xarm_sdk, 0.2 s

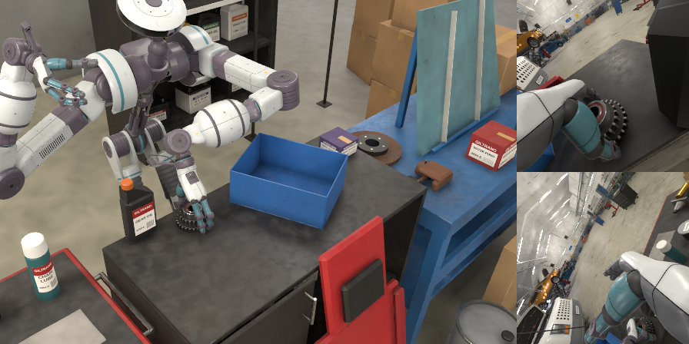R 409 -429 505, 70 71 -4, 68 -69 -25, 119, tips 21 -14 152, 30 130 154, 6 130 155. L 613 -236 20, 1 -3 -100, -100 7 -1, 105, tips 28 -2 153, 31 -130 153, 5 -126 155. Camera 1730 -1017 1217, -58 56 -60, 68 74 3
right.set_servo_cartesian([408.7, -429.0, 504.6, -99.5, -75.3, -35.3])
right.set_gripper_position(850)
right.move_thumb(21.3, -13.6, 151.9)
right.move_index(29.9, 129.6, 153.6)
right.move_middle(5.8, 130.2, 154.5)
left.set_servo_cartesian([612.5, -236.0, 20.4, -179.3, -1.6, -93.8])
left.set_gripper_position(750)
left.move_thumb(27.7, -2.3, 153.3)
left.move_index(30.6, -129.8, 153.0)
left.move_middle(5.4, -125.5, 155.3)

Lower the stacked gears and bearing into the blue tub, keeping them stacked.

right.set_servo_cartesian([409.8, -427.7, 504.5, -99.3, -75.3, -35.4])
right.move_thumb(21.2, -13.5, 151.9)
left.set_servo_cartesian([630.7, -223.0, 21.4, -179.6, -1.7, -93.6])
left.set_gripper_position(644)
left.move_thumb(26.3, -21.0, 153.9)
left.move_index(30.2, -124.5, 154.6)
left.move_middle(5.7, -114.1, 156.1)
